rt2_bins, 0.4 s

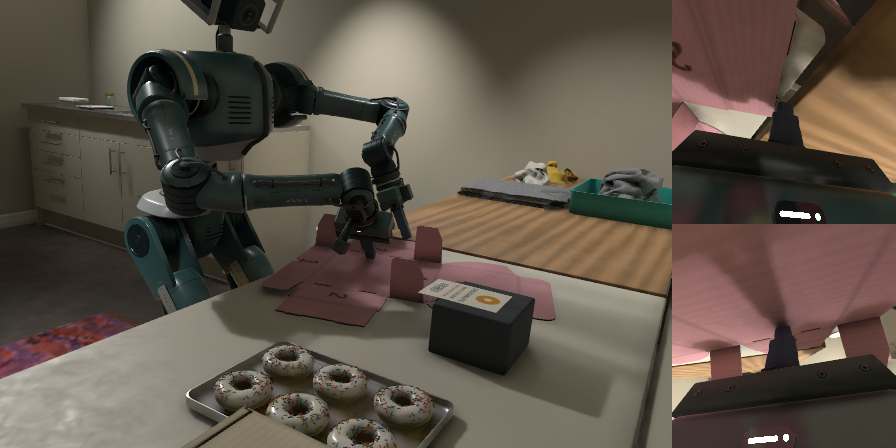R 496 -71 818, -12 64 -76, -98 -19 0, 0. L 494 126 817, 41 8 -91, -21 98 -1, 0. Base. Camera 983 -1088 1157, -48 84 -24, 86 50 5

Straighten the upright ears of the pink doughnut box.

0 128 128 128 128 128 128 255 129 121 128 128 128 128 255 128 128 128
